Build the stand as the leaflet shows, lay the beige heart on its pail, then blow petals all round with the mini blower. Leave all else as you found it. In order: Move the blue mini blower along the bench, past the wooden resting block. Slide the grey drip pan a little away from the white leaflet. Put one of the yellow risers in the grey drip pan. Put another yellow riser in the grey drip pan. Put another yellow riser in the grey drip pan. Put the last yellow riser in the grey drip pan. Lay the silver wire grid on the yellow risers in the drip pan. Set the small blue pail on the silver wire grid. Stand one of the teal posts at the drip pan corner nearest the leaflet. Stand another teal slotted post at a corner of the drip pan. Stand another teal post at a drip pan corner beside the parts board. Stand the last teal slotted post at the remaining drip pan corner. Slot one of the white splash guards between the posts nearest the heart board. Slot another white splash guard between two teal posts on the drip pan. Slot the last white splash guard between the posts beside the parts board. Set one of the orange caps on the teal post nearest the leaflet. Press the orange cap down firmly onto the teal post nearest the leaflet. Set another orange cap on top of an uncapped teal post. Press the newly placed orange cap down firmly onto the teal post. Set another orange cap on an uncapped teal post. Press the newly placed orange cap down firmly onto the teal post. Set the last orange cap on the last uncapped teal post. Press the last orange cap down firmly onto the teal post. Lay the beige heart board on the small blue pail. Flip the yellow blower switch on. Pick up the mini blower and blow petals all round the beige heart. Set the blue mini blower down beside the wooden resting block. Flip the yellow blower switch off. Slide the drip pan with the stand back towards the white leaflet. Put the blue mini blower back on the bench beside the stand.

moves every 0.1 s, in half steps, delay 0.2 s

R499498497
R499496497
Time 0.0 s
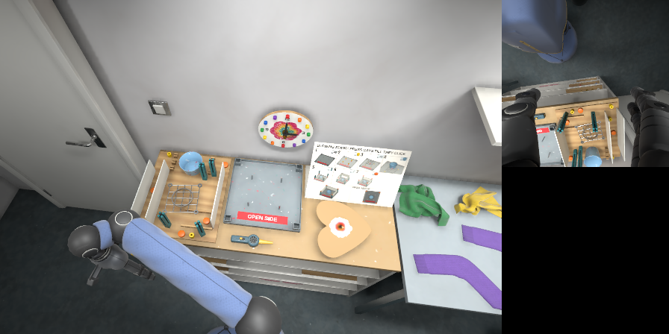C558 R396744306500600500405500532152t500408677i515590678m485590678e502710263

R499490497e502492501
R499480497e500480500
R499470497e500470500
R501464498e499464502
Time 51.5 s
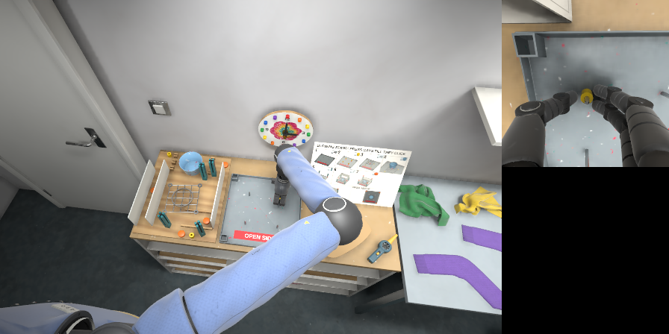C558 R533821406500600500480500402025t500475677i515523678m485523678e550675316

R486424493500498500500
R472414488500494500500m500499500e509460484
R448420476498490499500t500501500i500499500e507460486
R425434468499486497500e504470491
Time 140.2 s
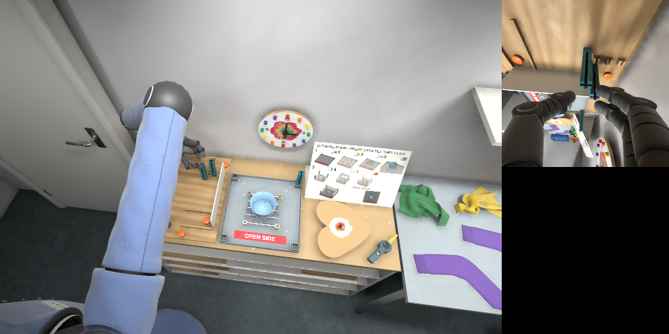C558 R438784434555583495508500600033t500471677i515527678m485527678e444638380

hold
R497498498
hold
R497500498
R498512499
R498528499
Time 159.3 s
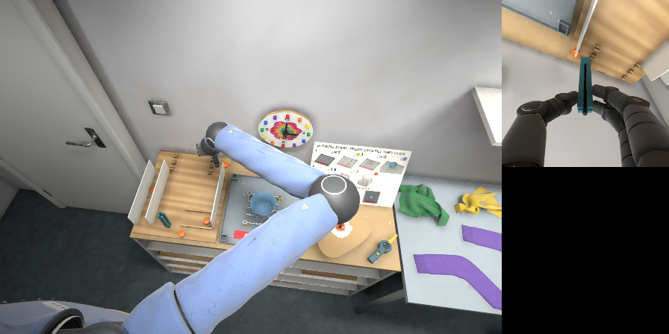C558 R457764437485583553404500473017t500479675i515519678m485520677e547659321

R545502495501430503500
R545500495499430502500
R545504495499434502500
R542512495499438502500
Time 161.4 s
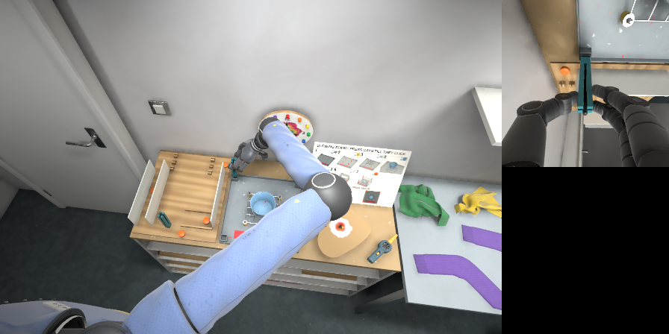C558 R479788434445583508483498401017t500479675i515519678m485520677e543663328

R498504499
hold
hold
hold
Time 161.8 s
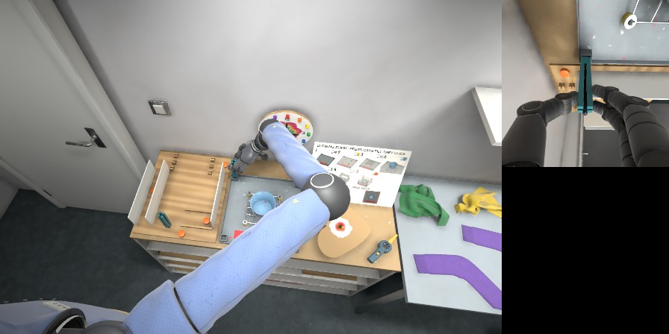C558 R479790434445583508483498401017t500479675i515519678m485520677e542665328

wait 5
R498498496
R496498495
hold
hold
R499500497
R498504496
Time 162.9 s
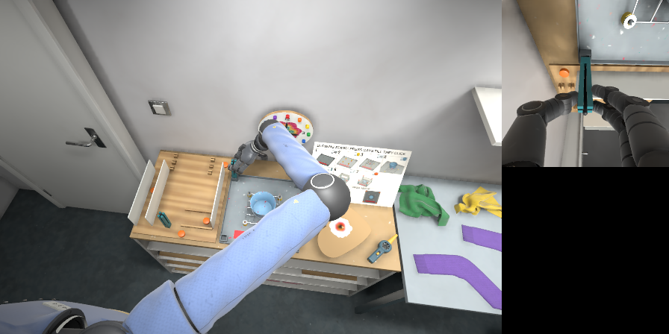C558 R479790434445583508483498401017t500479675i515519678m485520677e542665328

R497506498
R498508499
R498508499
R497506498
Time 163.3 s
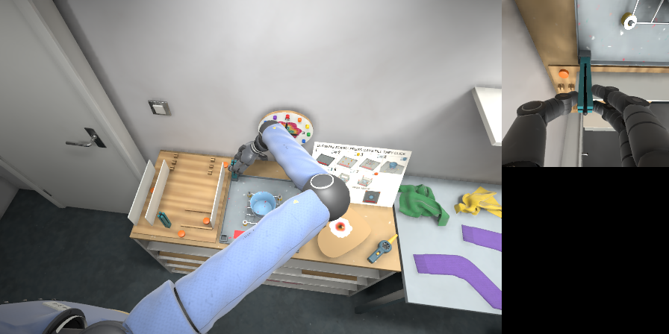C558 R479792434445583508483498401017t500479675i515519678m485520677e542665328

R497506498
R497506498
R497508498
R497508498
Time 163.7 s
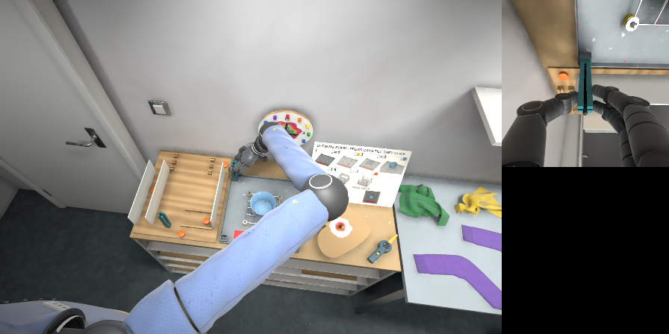C558 R479794434445583508483498401017t500479675i515519678m485520677e542667329

R498508496
R499508497
R498508499
R497506498t500521491m500483493
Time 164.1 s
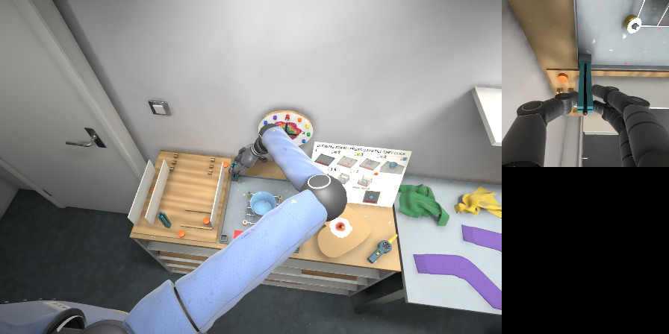C558 R479797434445583508483498401017t500479675i515519678m485520677e541668329

R497504498
R499496497
hold
hold
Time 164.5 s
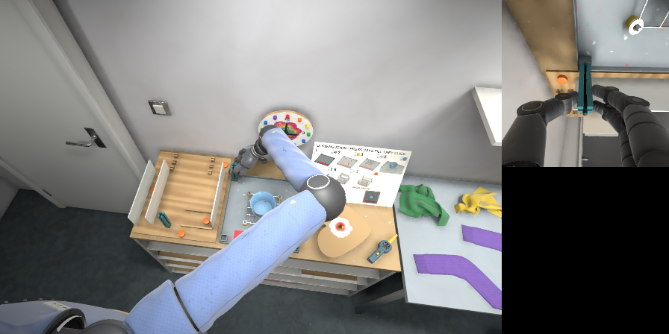C558 R479798434445583508483498401017t500479675i515519678m485520677e541669329

hold
R497496498
hold
Rt500513496i500488496m500489497
Rt500502499i500498499m500498499
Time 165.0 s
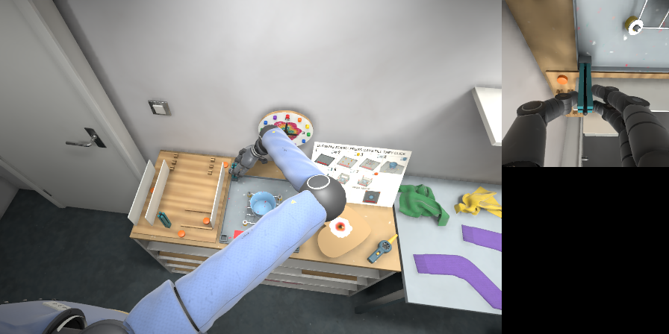C558 R479798434445583508483498401017t500479675i515519678m485520677e541669329

Rt500499500i500501500m500501500
Rt500498500i500503500m500502500
Rt500497500i500503500m500503500
Rt500495500i500507500m500505500
Rt500495500
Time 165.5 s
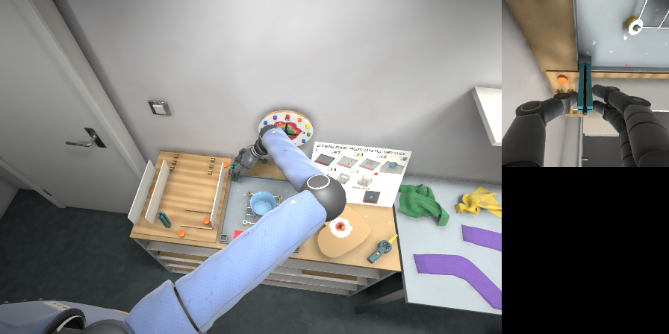C558 R479798434445583508483498401022t500477676i515521678m485522678e541669329

hold
Rm500502500
hold
Rt500500501
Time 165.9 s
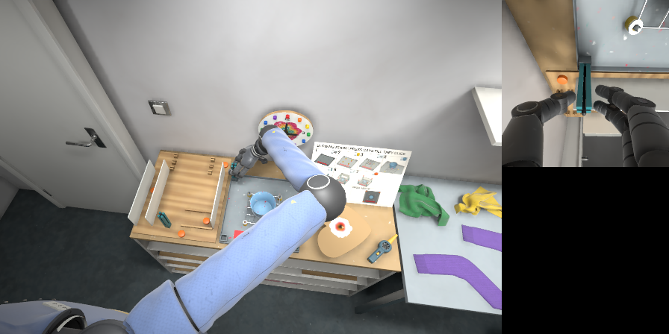C558 R479798434445583508483498401033t500471676i515527678m485527678e541669329

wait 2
R498470499
R498440499
R497406498
R496384495
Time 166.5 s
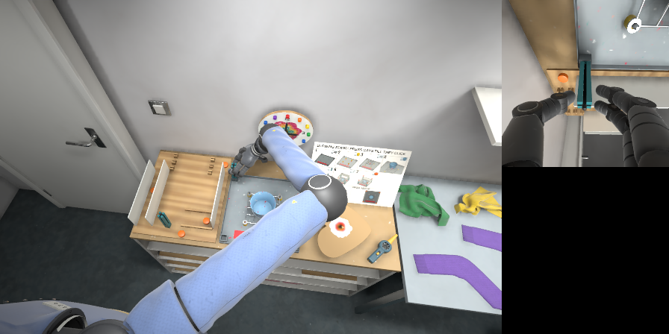C558 R479794434445583508483498401034t500471677i515528678m485527678e542668329

R490382490
R478394482i500499500e510450482
R458424469
R440456453500502500500
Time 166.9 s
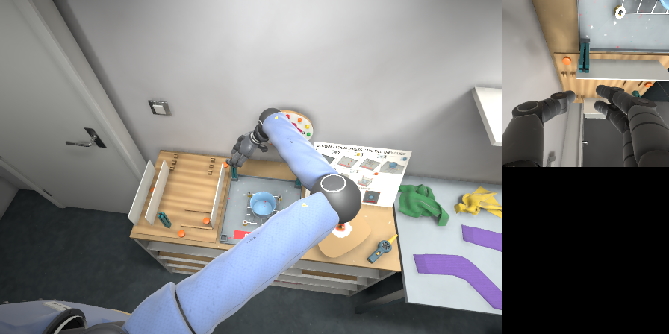C558 R478771432445583508483499401034t500471677i515528678m485527678e546658323

R421490435
R407510423
R399522420499502502500e514522483
R396526418501504503500e510524485
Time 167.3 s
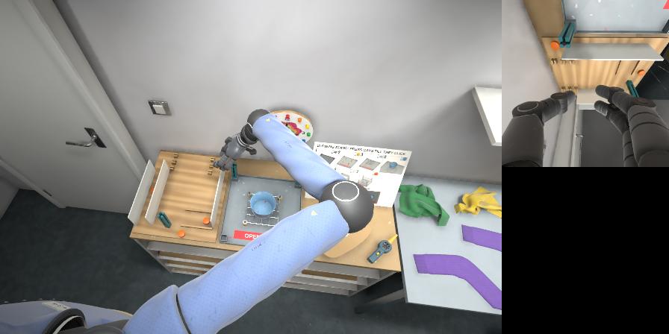C558 R463764421446583509482499402033t500471677i515527678m485527678e550653317

R396524418502502501500e505522493
R396526415e501522503
R396528415500502500500e496526509
R397526417e495530514
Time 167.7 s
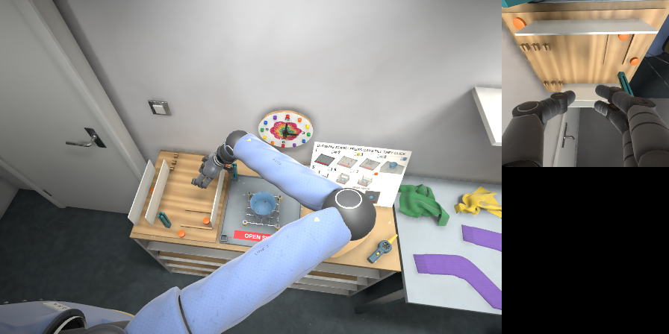C558 R441770403446583511480499402033t500471677i515527678m485527678e552657314

R397526417501502503500e492532519
R399524418501502503500e485530526
R401526419502502501500e481530531
R411524428502502501500
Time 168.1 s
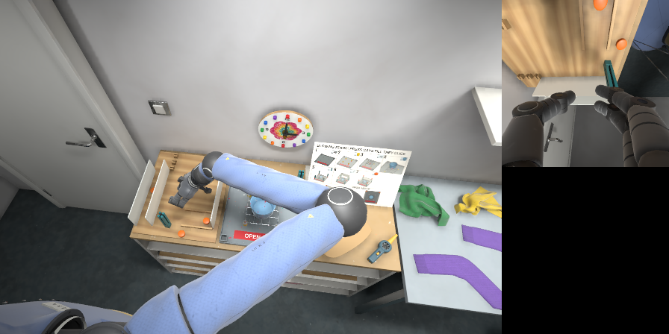C558 R419777385446583512478500403033t500471677i515527678m485527678e550663318

R437526447500502500500
R464522470
R485514487
hold
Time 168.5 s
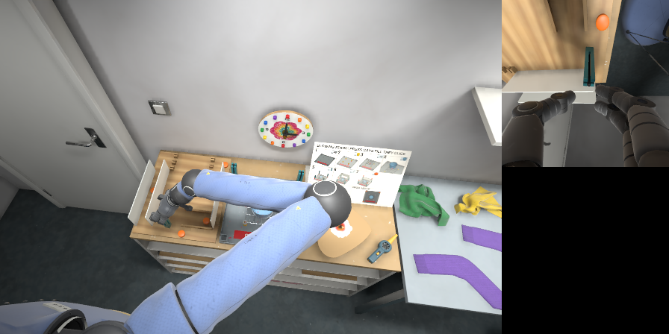C558 R403783372446583514476501403033t500471677i515527678m485527678e544669326

hold
hold
hold
hold
hold
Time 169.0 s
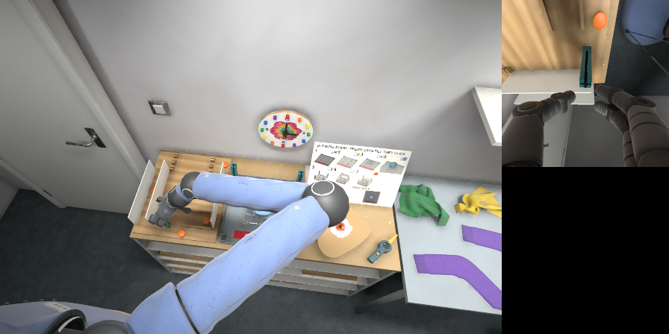C558 R402784371446583514476500403033t500471677i515527678m485527678e543671327

R498500499
hold
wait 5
R499514497
R499530497
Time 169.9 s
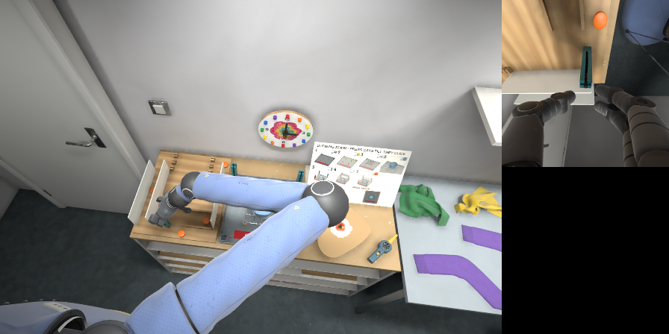C558 R402784371446583514476500403033t500471677i515527678m485527678e543671327

R499540497
R498540499t500505500i500496500m500497501
R498538499t500506500i500495500m500496501
R498528499t500506500i500495500m500495500e498518499
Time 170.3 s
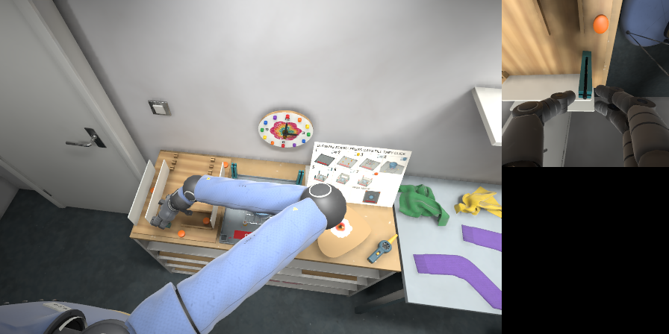C558 R402791371446583513476500403033t500471677i515527678m485527678e543675327

R498514499t500506500i500495500m500494500e501506498
R497502498t500506500i500495500m500494500e501500498
Rt500501500i500499500m500499500
Rt500509496i500493497m500493497
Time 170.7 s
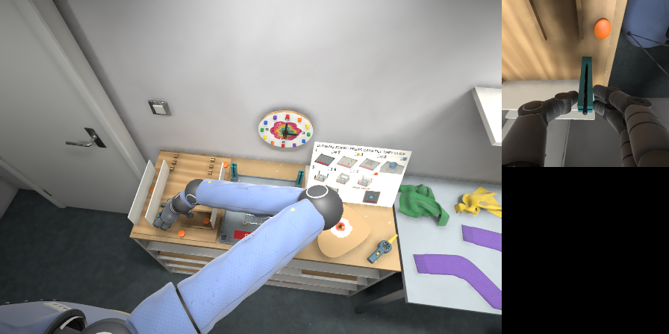C558 R402797371446583513476500403021t500478677i515521678m485523678e542679327

Rt500518491i500486494m500486494
Rt500525488i500481492m500481492
R498498499i500482493
Rt500523490
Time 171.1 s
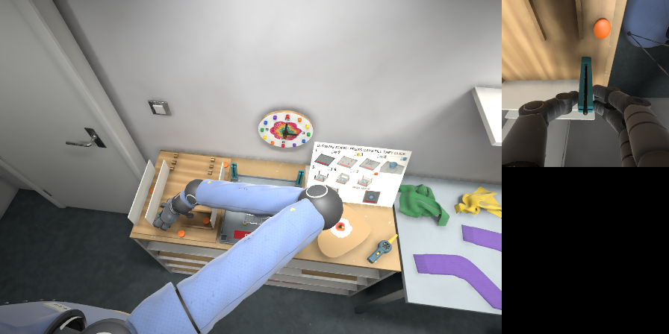C558 R402797371446583514476500403018t500480676i515520678m485521678e542679328

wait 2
R502478497
R511462495
R542464488500498500500
R575474479e555474421
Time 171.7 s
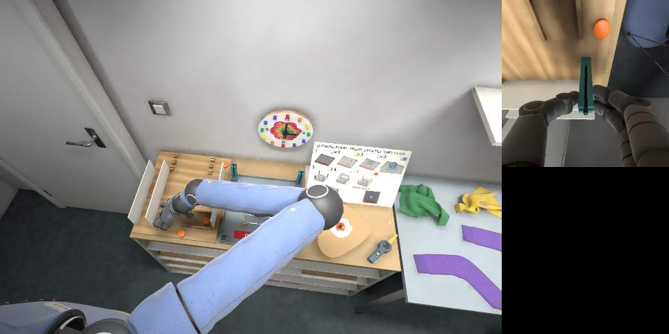C558 R403795371446583514476500403017t500480676i515520678m485521678e542678327

R601484473497496501500e560476403
R611490470e560478393
R615492471498496499500e556480388
R613492471498496499500e549484388
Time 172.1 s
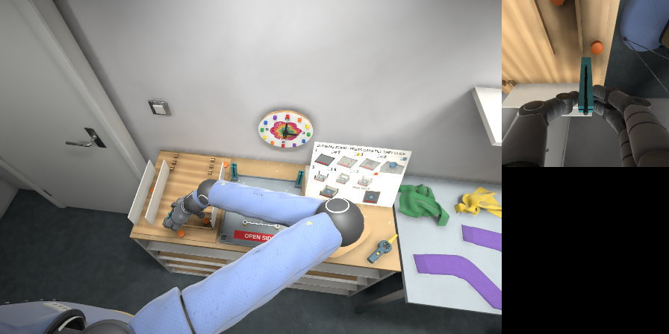C558 R418790367445583512478500402017t500480676i515520678m485521678e553672312

R613492471498496499500e541488392
R610492472498496499500e535488397
R607492472498496499500e529490406
R598492475498496499500
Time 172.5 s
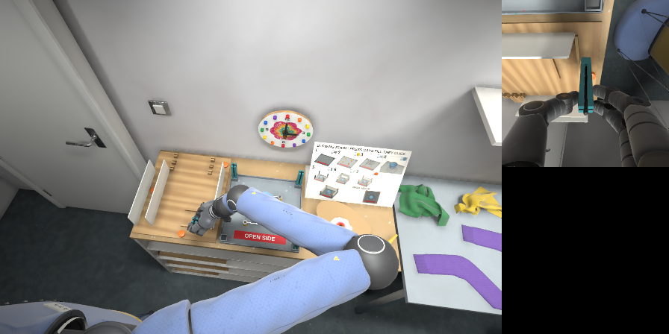C558 R444788361445583510480499402017t500480676i515520678m485521678e564669287

R571494481
R545496488
R521498495
R504498498
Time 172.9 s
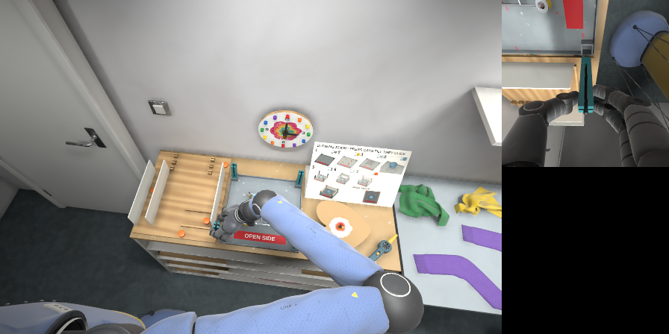C558 R465787355444583509483498402017t500480676i515520678m485521678e569667268

hold
hold
R498496499498500499500
hold
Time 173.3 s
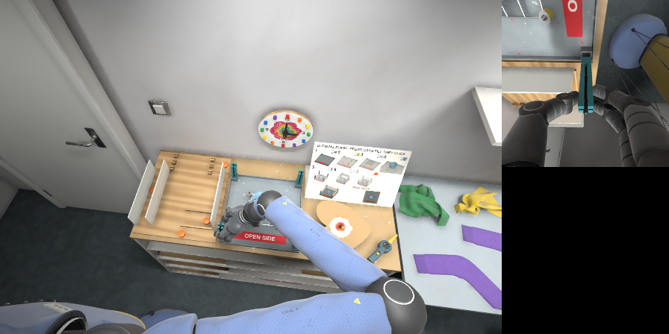C558 R468787355445583508483498402017t500480676i515520678m485521678e569667266

hold
hold
R499504497
R501510496
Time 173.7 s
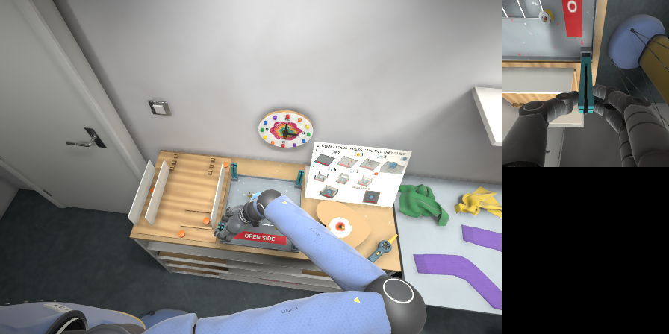C558 R468787355445583507483497402017t500480676i515520678m485521678e569667267

R499512497
R498510499
R498506499
hold
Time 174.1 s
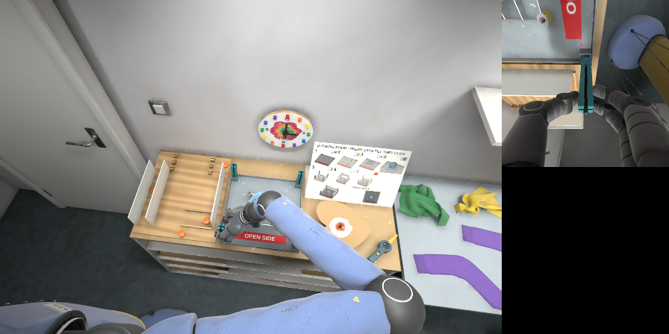C558 R468789355445583507483497402017t500480676i515520678m485521678e569668267

hold
hold
hold
hold
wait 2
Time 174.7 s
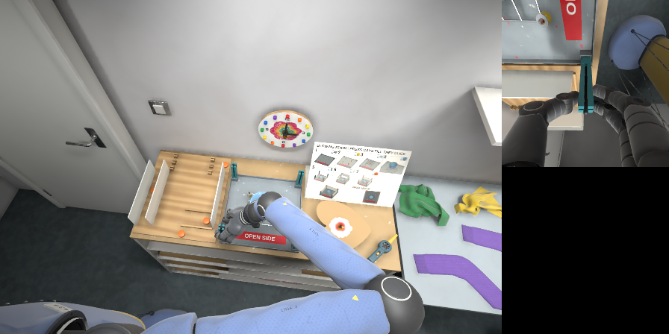C558 R468791355445583507483497402017t500480676i515520678m485521678e569668268

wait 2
R497498501
hold
R496498499
R497500498t500522491i500481493
R497504498
R498508499
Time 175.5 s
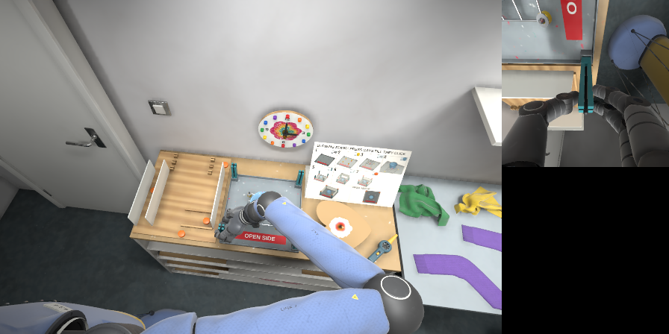C558 R468791355445583507483497402017t500480676i515520678m485521678e569668268

R498508499
R497508498
R497508498
R497508498
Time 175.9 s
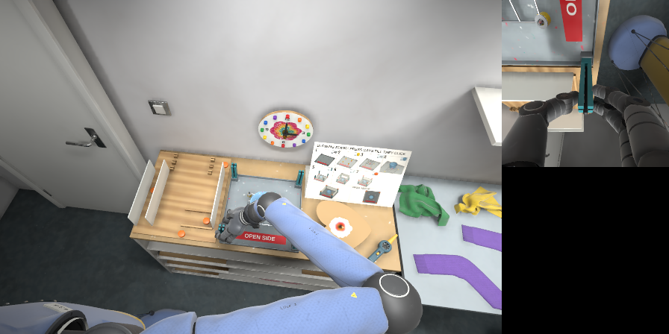C558 R468793355445583507483497402017t500480676i515520678m485520678e569669269

R497508498
R498508499
R498508499
R498510499
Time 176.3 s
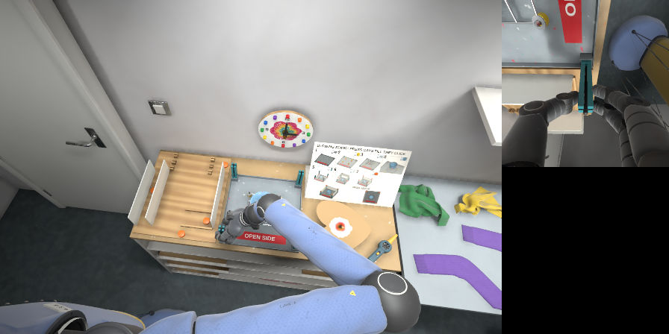C558 R468796355445583507483497402017t500480676i515520678m485520678e568669270

R498510499
R498508499e499500504
R497506498e499500504
R498496499e501506496
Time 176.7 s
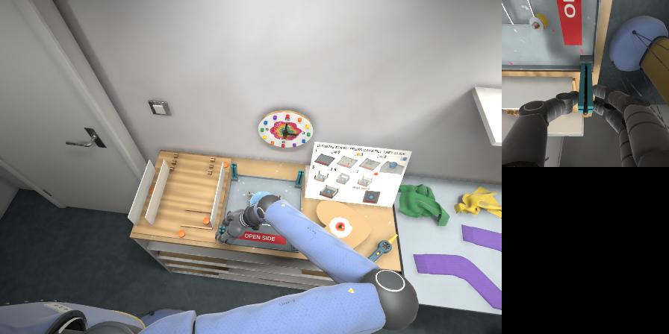C558 R468798355445583507483497402017t500480676i515520678m485521678e568670271

Re501504496
hold
hold
hold
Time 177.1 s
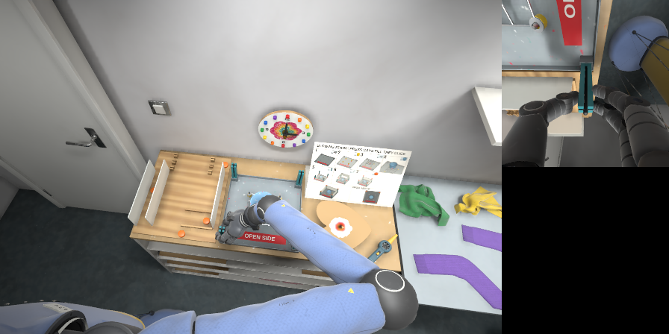C558 R468798355445583507483497402017t500480676i515520678m485520678e568670271

hold
Rt500516493i500487495m500487495
Rt500505499i500496499m500496499
Rt500499500i500501500m500501500
Rt500498500i500502500m500502500
Rt500497500i500503500m500503500
Rt500495500i500504500m500504500
R497498498t500494500i500505500m500505500
Rm500503500
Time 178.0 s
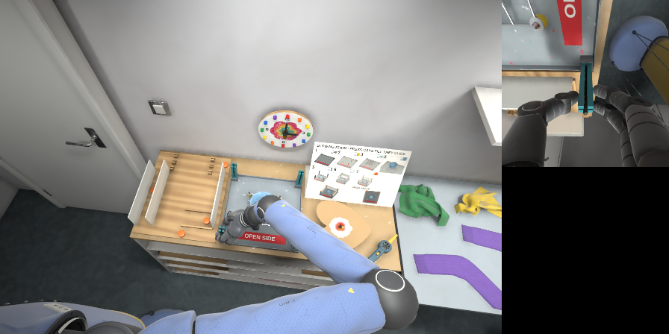C558 R468798355445583507483497402023t500477677i515522678m485523678e568670271

hold
hold
hold
hold
R498472499
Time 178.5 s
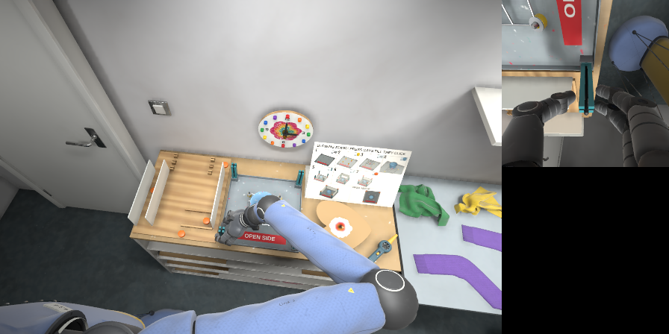C558 R468798355445583507483497402033t500471677i515527678m485527678e568670271

R498444499
R497420501501496498500
R494406505502490497500t500504500i500496500m500496500
R494414520505482493500t500505500i500495500m500495500
